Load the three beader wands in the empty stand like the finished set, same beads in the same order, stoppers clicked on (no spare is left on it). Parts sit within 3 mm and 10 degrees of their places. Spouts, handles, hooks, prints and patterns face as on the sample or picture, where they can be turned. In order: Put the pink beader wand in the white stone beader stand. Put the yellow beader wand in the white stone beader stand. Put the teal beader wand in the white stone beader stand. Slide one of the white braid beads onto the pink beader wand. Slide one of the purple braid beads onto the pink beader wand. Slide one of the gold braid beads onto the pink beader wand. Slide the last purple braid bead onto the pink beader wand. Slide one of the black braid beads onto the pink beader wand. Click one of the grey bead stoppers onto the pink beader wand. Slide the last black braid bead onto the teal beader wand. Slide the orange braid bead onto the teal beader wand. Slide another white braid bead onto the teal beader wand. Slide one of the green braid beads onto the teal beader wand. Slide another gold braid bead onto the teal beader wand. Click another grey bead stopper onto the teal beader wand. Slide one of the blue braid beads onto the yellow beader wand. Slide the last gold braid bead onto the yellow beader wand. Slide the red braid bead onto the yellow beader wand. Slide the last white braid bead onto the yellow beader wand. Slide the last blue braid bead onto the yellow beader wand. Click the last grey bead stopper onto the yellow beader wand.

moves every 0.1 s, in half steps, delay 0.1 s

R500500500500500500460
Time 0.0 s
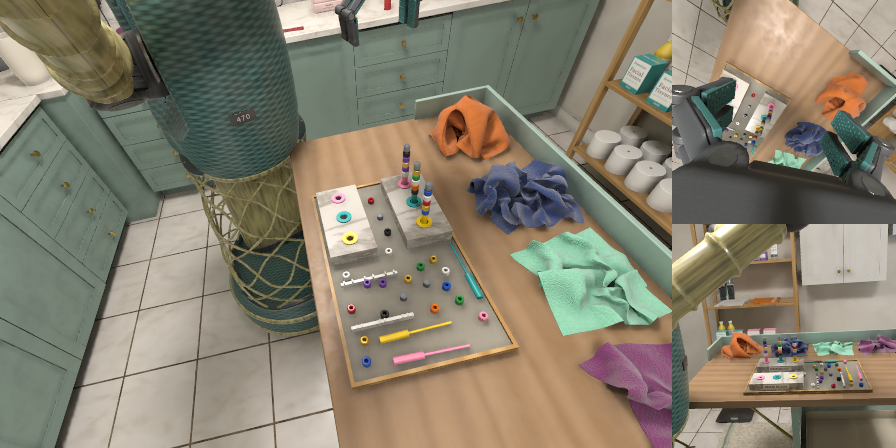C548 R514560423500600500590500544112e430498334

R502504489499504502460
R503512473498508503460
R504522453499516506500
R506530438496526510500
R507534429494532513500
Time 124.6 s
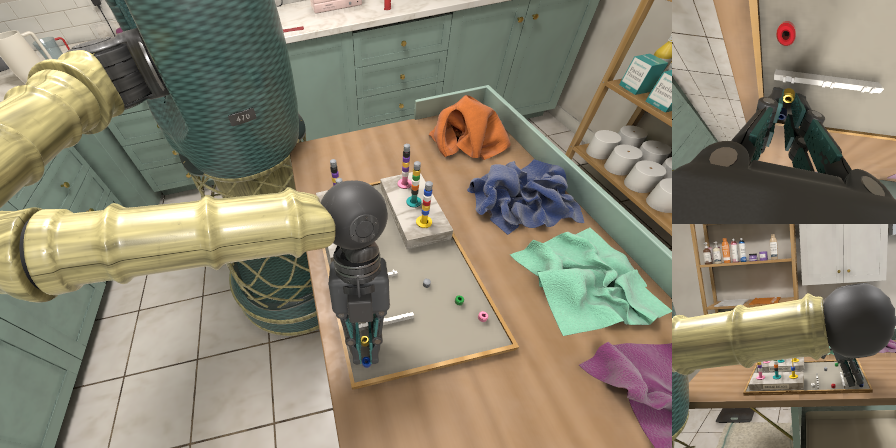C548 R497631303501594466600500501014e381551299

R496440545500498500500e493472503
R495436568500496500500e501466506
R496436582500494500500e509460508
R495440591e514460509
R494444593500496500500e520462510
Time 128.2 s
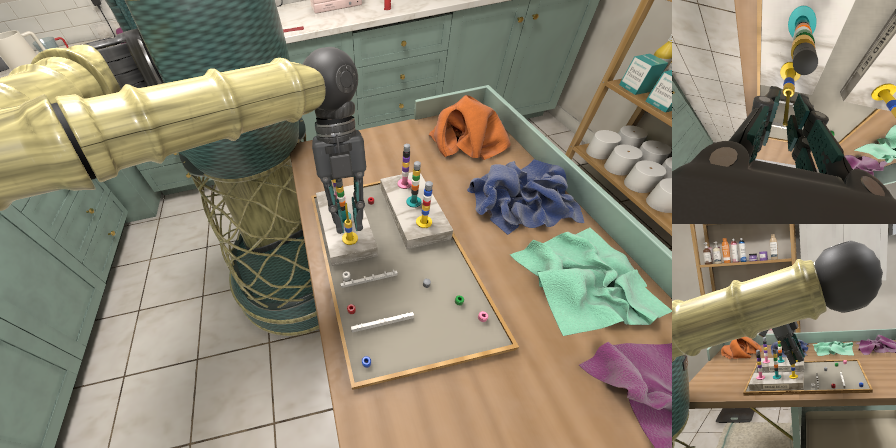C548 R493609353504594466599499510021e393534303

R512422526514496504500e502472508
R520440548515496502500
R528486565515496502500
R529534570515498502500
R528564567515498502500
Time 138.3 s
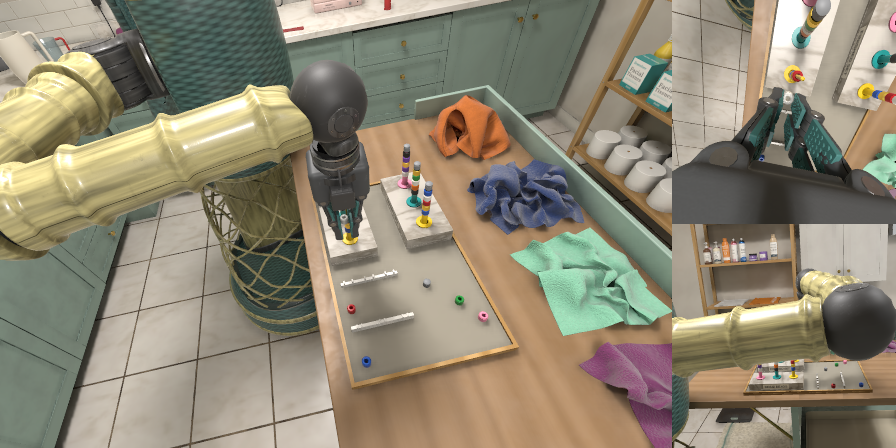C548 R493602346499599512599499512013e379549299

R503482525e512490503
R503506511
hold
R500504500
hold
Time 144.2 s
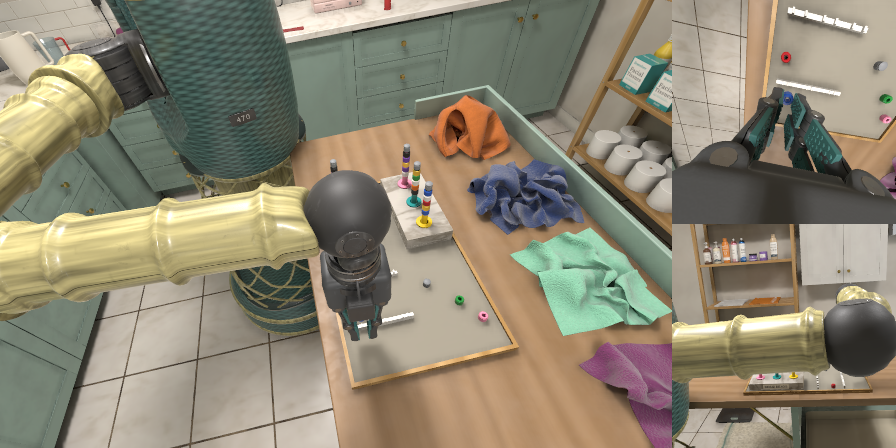C548 R497616310501600499599499511013e376556298

R493452590e510472504
R493454590e510472504
R493456590e514474504
R494456593e520472506
R493458590e522472507
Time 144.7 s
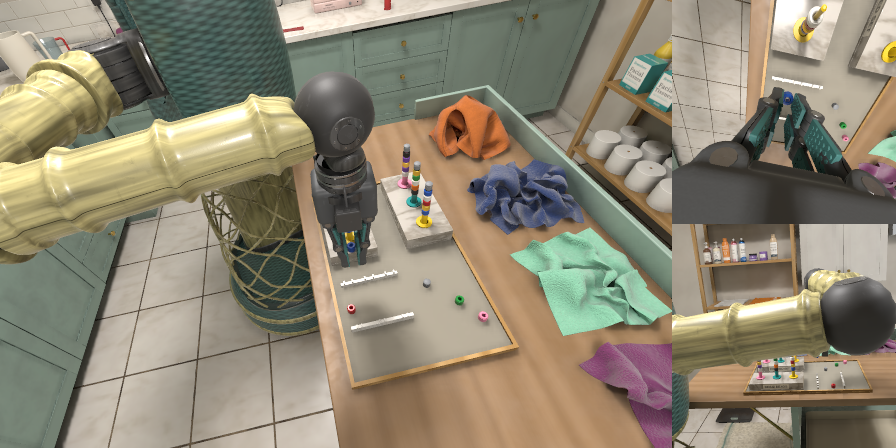C548 R495603334501600499599499511013e378548299

R494466581e520476506
R495474568
R498488548
R499498528
R500502512
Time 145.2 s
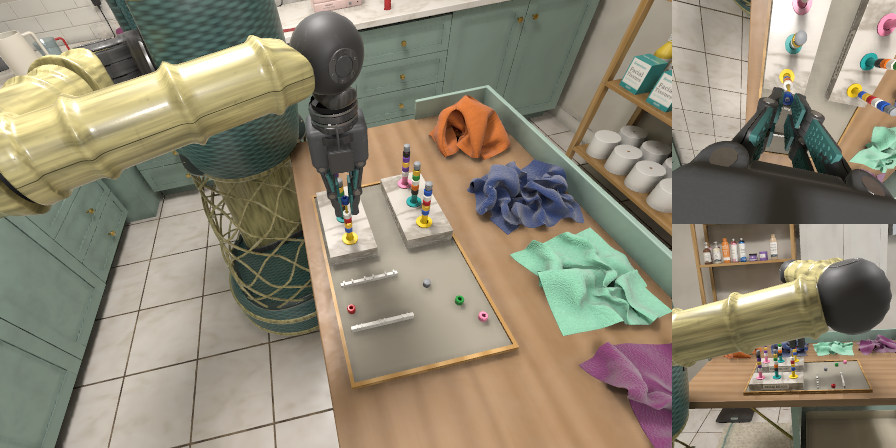C548 R493597352501600499599500511013e383542300

hold
hold
R500510500
R500522500
R500526500
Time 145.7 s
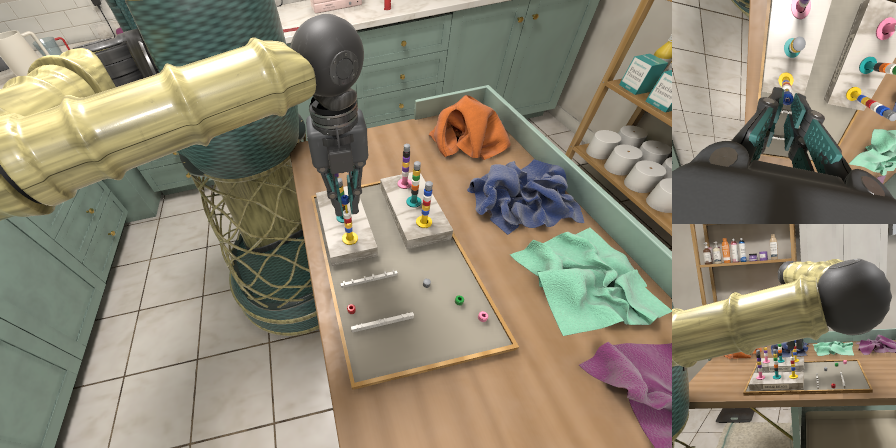C548 R493599353500600500599500511013e384542300

R502522501
R502520501
R500516500500500500510
R500510500500502500508
hold
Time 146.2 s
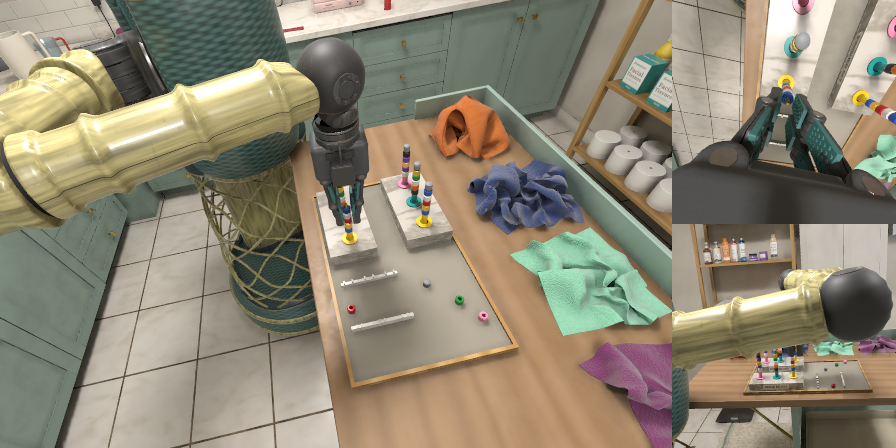C548 R493604353500600500599500510022e384545300

hold
hold
hold
R503476499e502494501
R508454495
R532454480
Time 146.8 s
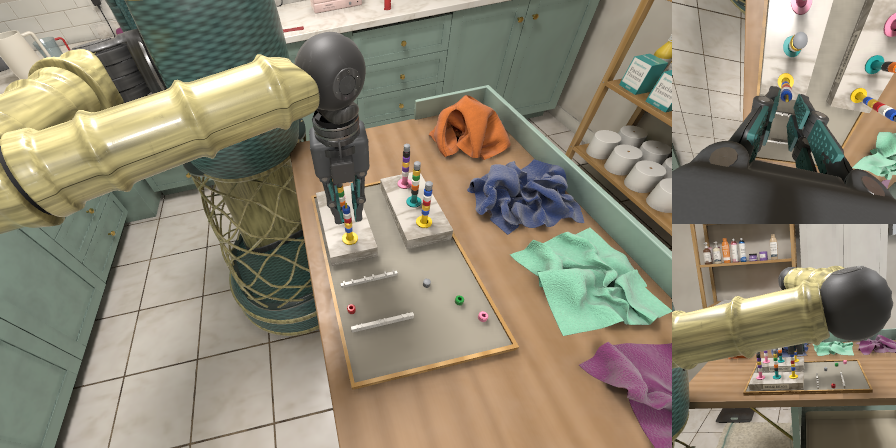C548 R494601353501600500600499510021e384544300

R557470462
R571504450
R573536447e550528503
R572554449
R570564452
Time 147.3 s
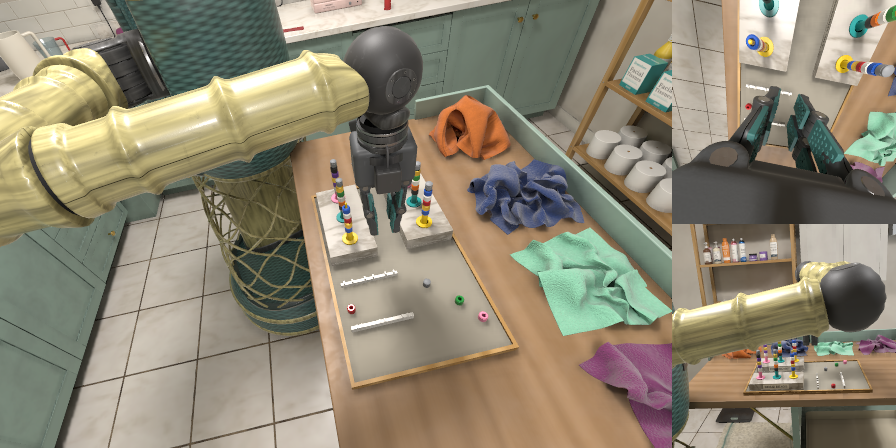C548 R510601341500600500600500510021e394544301

R566568454
R560572457
R547572466
R534566476e528542504
R520550487
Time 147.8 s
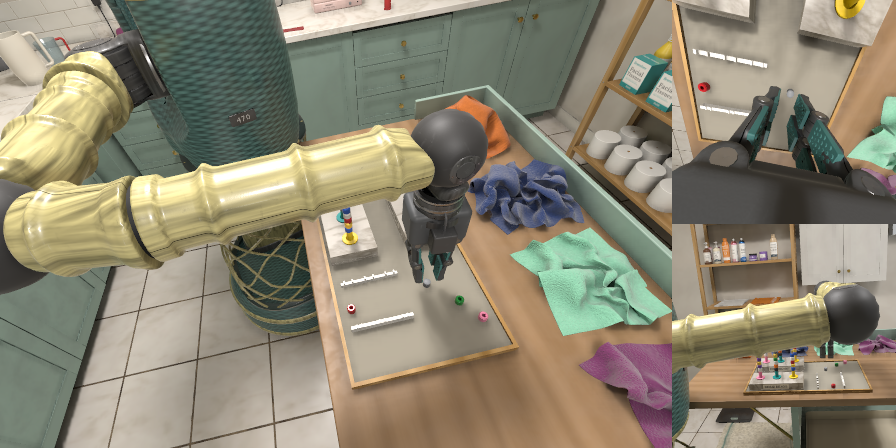C548 R526619330500600500600500510021e407554303

R508534495
R500516500
hold
hold
hold
R500518500
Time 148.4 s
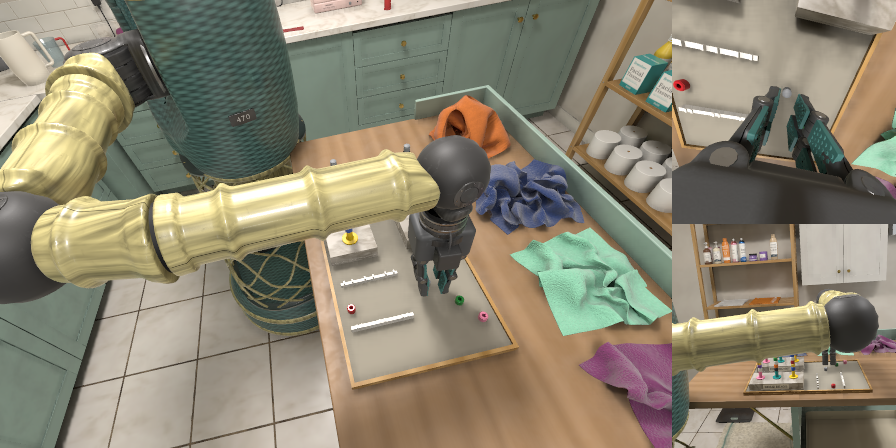C548 R527625329500600500600500510021e409559303

R500534500
R502534501
R500524500
R499512502
hold
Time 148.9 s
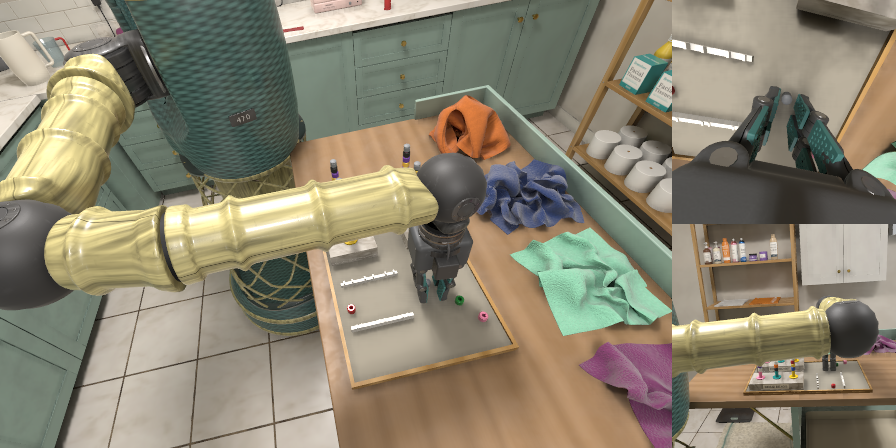C548 R528632329500600500600500510021e409562303

hold
R500500500500498500479
hold
hold
R502498501
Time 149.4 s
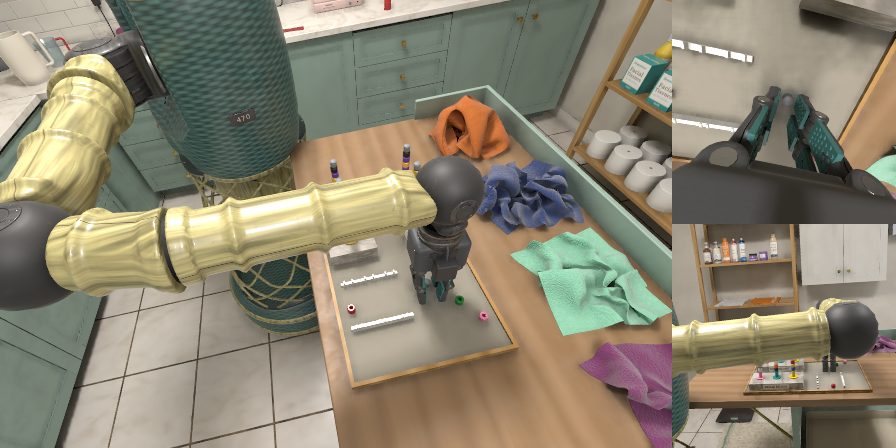C548 R527633329501600500599499511021e409562303

hold
hold
hold
hold
R496480502
R489458507
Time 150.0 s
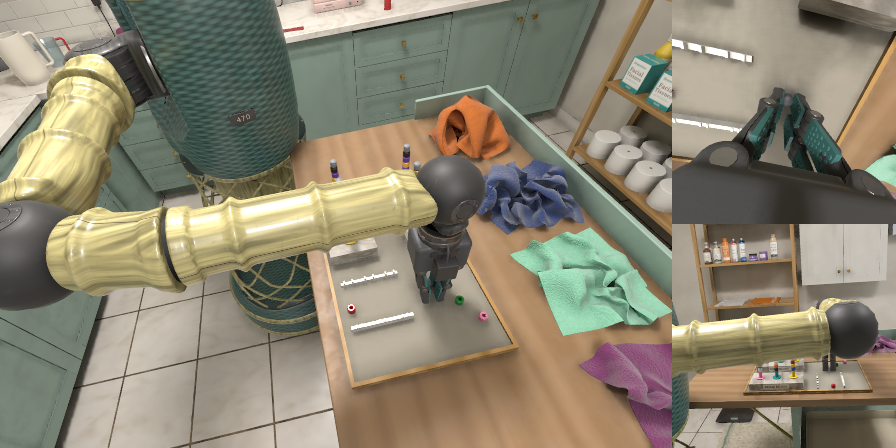C548 R527632329500600500599500511012e409562303

R474442519e477470495
R459436531e465472492
R448434538
R440436543
R436440545
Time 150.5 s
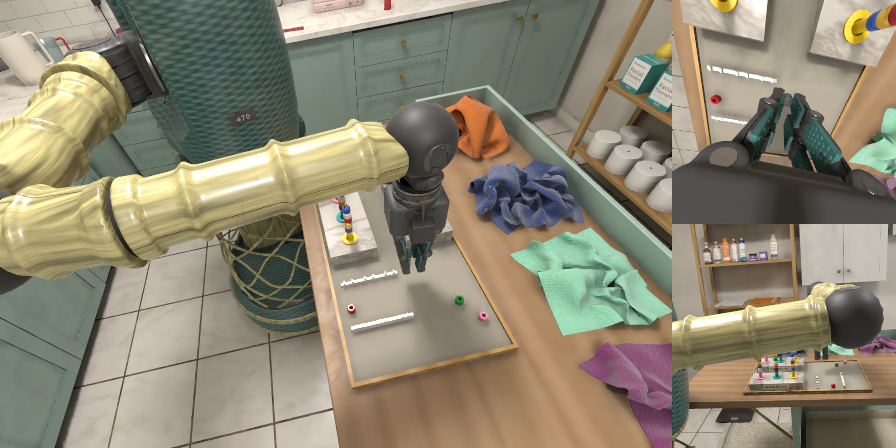C548 R517616336501600499599499511012e402554302

R435442547
R434446546
R434450546e454474497
R443458542e462482497
R453468534
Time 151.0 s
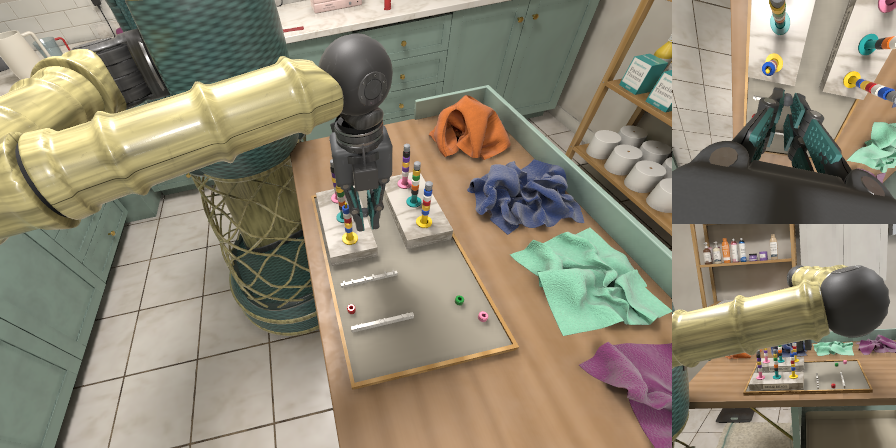C548 R500601348501600499599499511012e389545300

R466484524
R479498515
R491502506
R498500503
hold
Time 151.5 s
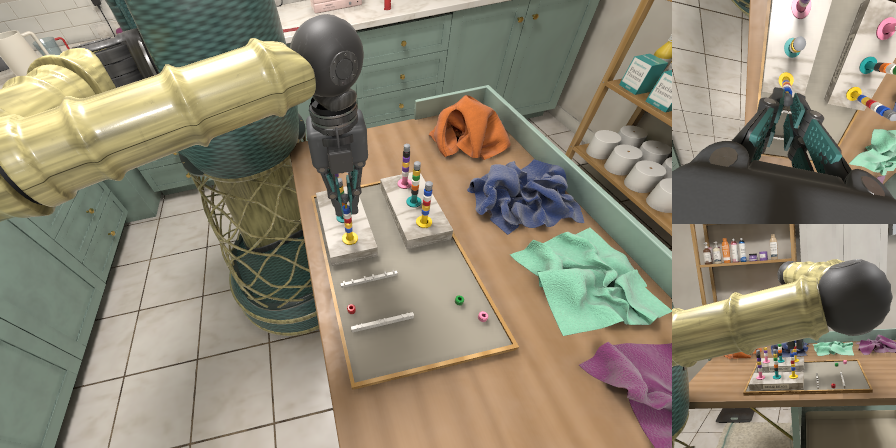C548 R493598353500600500599500511012e384542300

hold
R502512501
R502522501
R500522500
R500514500
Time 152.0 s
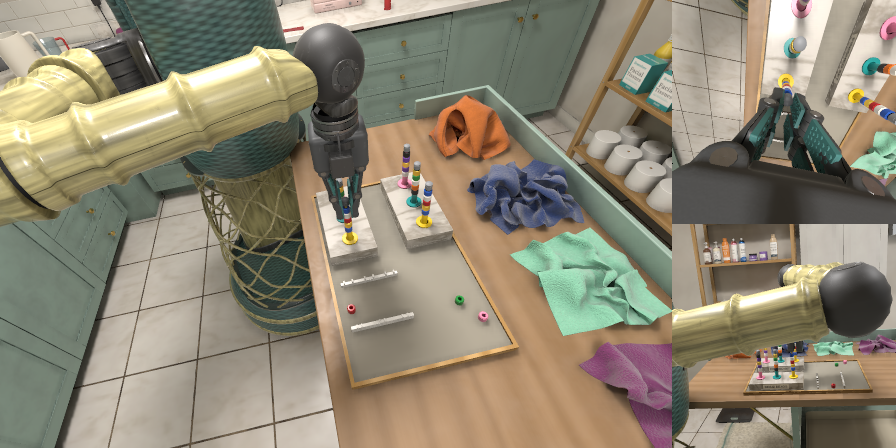C548 R493601353500600500599500511012e384543300

R500508500
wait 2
R500502500
R500500500500502500510
R500500500500502500509
hold
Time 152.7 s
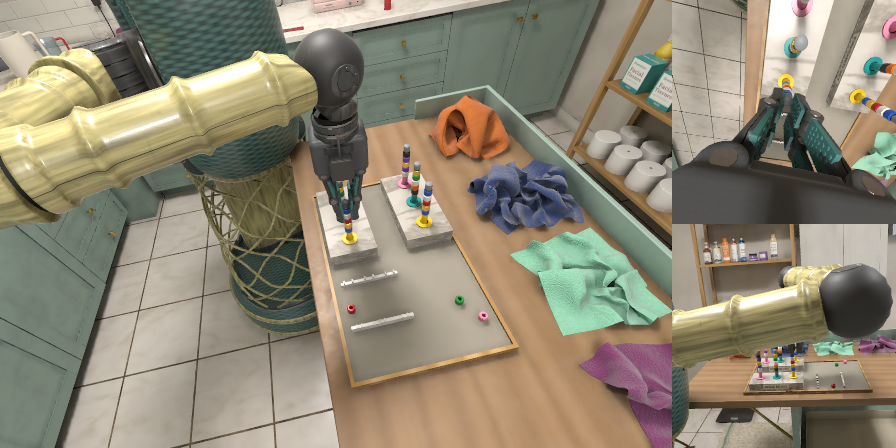C548 R493601353501600500599499510012e384544300

hold
hold
hold
R502476501
R502450501e500478504
R501426503e499470506
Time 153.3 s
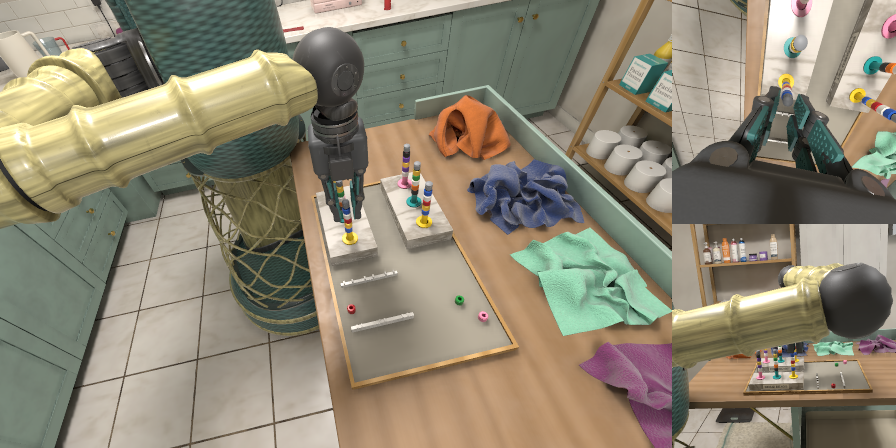C548 R493600353501600500600499510021e384543300

R499416502500500500540
R500414500500500500540
R500422500500500500540
R501436503500498500540
R501452503499498502540
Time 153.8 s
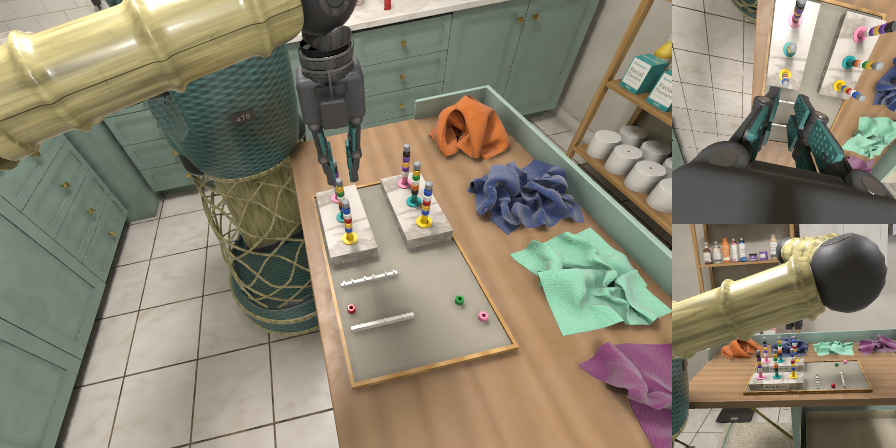C548 R493578353501600500600499510021e383532303

R500474500499500502540
R500492500500500500540
R500500500500500500519
hold
hold
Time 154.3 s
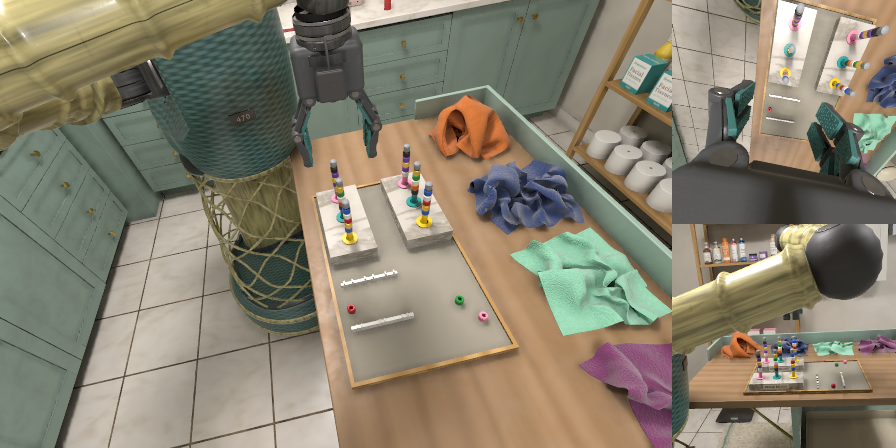C548 R493572353500600500599500510080e383528304

hold
hold
hold
hold
hold
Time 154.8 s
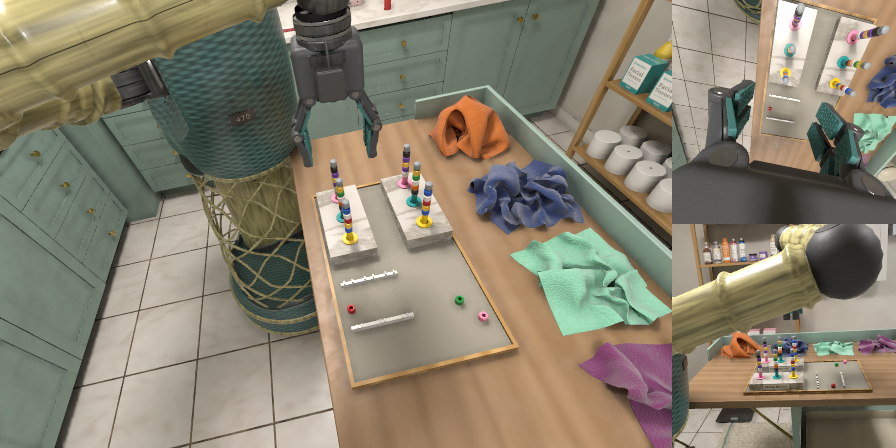C548 R493572353500600500599500510080e383528304

hold
hold
hold
hold
hold
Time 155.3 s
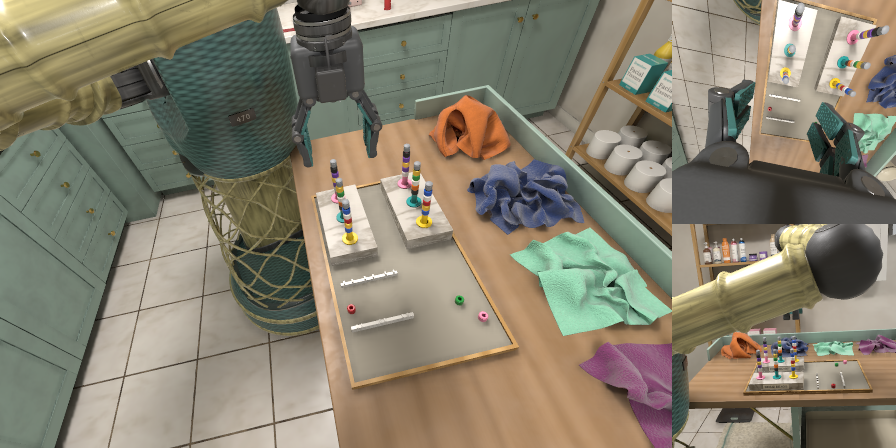C548 R493572353500600500599500510080e383528304

done
